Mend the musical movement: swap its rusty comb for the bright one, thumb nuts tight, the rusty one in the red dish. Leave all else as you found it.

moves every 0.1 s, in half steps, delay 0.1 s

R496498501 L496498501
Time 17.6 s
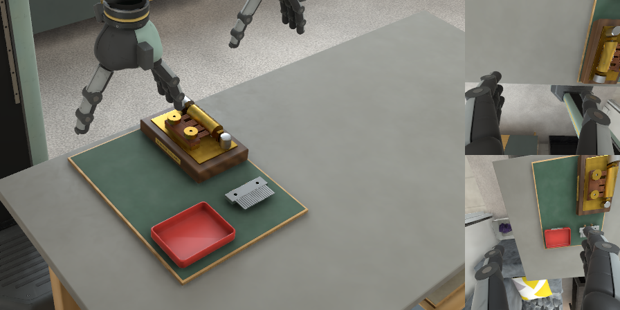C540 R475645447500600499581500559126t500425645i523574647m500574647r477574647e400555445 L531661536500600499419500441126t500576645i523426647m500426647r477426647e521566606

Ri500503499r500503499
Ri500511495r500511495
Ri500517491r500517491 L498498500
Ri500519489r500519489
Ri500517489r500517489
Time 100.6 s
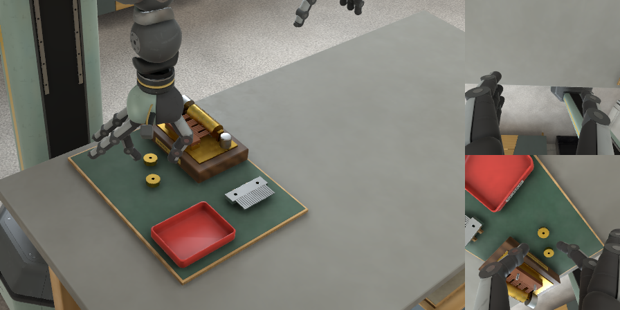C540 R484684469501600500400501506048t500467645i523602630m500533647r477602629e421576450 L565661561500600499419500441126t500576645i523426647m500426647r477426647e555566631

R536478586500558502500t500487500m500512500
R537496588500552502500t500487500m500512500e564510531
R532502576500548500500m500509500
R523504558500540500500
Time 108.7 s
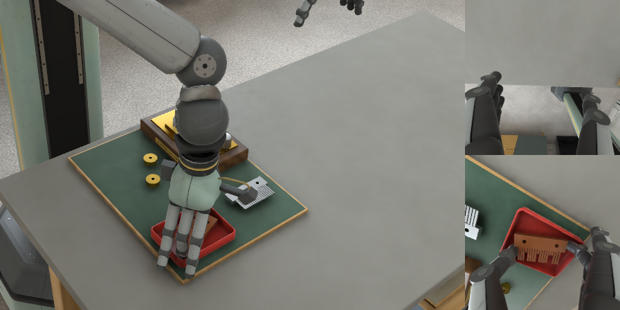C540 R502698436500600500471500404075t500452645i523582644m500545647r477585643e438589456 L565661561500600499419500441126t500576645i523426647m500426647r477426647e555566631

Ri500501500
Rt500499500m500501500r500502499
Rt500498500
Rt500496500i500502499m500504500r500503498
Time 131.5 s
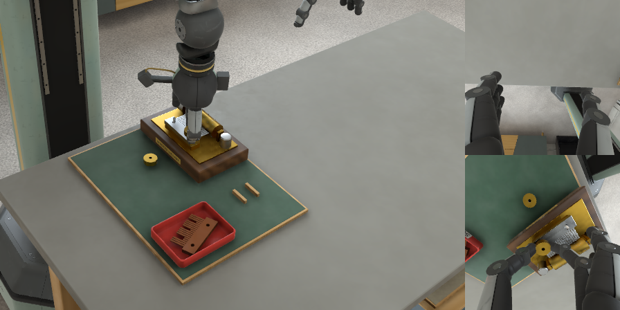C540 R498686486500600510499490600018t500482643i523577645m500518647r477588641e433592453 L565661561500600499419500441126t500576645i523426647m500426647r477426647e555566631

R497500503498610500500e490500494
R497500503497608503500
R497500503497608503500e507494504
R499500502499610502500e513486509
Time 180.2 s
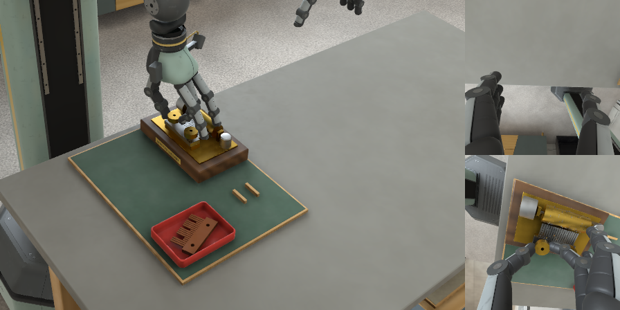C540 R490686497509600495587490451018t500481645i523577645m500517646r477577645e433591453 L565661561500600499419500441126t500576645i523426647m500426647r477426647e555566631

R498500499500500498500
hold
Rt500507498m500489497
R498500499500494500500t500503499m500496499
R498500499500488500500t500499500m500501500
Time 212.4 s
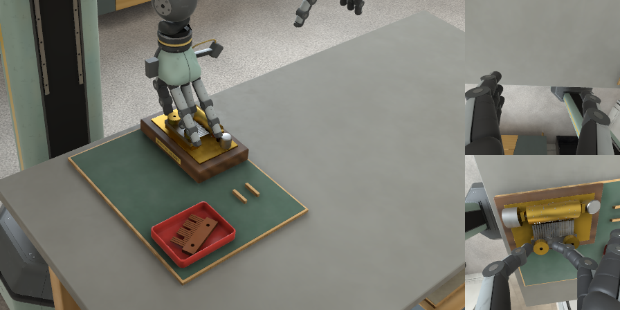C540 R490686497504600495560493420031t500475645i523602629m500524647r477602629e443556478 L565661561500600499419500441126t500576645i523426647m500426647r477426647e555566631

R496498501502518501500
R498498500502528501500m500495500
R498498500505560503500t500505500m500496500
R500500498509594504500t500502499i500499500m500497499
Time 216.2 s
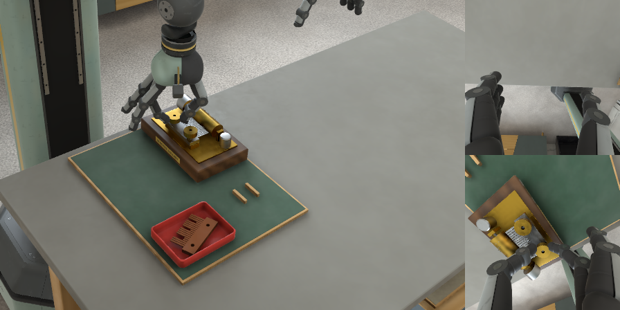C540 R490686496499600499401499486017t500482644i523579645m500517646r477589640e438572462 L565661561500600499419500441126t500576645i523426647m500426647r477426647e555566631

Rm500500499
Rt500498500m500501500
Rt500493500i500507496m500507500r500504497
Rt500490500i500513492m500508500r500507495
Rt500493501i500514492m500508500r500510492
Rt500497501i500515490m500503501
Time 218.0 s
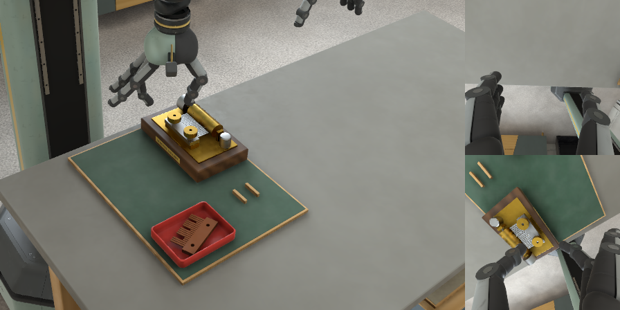C540 R486672492500600499401500486057t500462645i523599632m500537647r477597634e431564461 L565661561500600499419500441126t500576645i523426647m500426647r477426647e555566631

R417478426502500500500t500487500m500512500e400480466
R425482434t500487500m500512500
R444484452500500500500t500487500m500512499
R461488469t500487500m500512499
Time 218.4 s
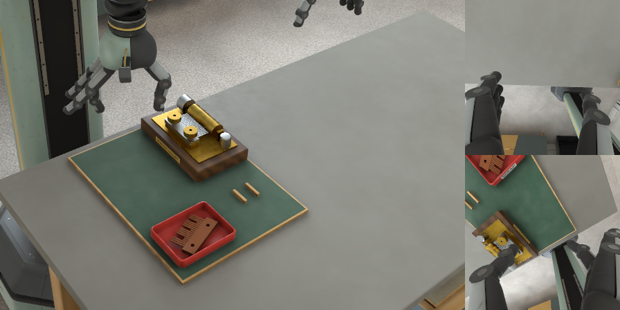C540 R469667477501600500401501486085t500448645i523599632m500551647r477598633e410559454 L565661561500600499419500441126t500576645i523426647m500426647r477426647e555566631

R479494483t500487500m500512500
Rt500486500m500512500
Rt500487500m500512500
Rt500489500m500510500
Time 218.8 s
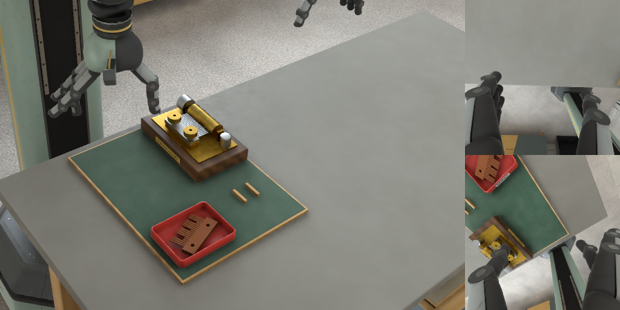C540 R466666474501600500401501486115t500433645i523599632m500566647r477598633e403559453 L565661561500600499419500441126t500576645i523426647m500426647r477426647e555566631

hold
Rm500502500
hold
hold
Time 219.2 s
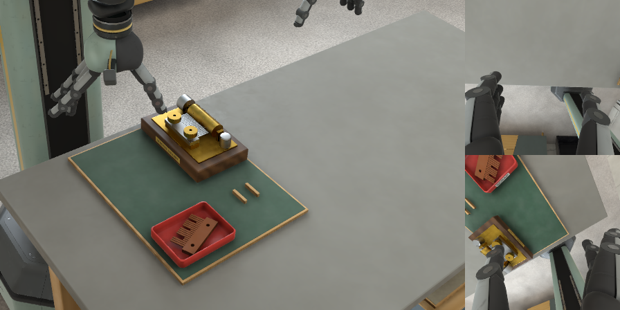C540 R466666474500600499401500486126t500424645i523599632m500574647r477598633e403559453 L565661561500600499419500441126t500576645i523426647m500426647r477426647e555566631

hold
hold
hold
hold
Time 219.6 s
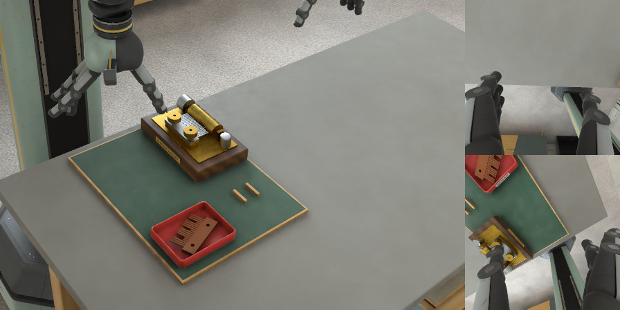C540 R466666474500600499401500486126t500424645i523599632m500574647r477598633e403559453 L565661561500600499419500441126t500576645i523426647m500426647r477426647e555566631

hold
hold
hold
hold
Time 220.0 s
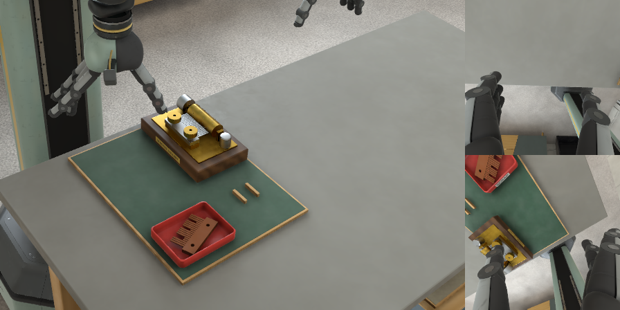C540 R466666474500600499401500486126t500424645i523599632m500574647r477598633e403559453 L565661561500600499419500441126t500576645i523426647m500426647r477426647e555566631

done
